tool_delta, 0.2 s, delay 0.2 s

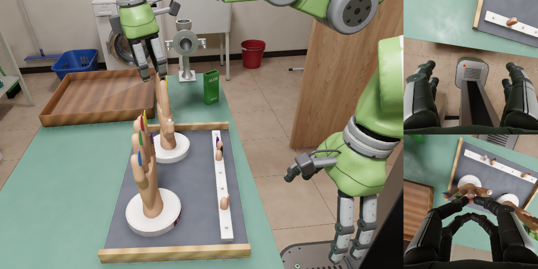R -120 264 599, 11 99 5, 38 0 -93, 6, tips 18 -10 145, 18 12 145, -18 5 145, -18 -5 145. L 181 379 303, -15 99 9, -22 -12 97, 126, tips 18 74 147, 18 -74 147, -18 -74 147, -18 74 147. Base. Camera 1366, -2 59 81, 100 3 0

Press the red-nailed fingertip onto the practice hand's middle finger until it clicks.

R500501514499500500494t500517491i500474487m500476485r500524485 L501500500500500500500 B500500500
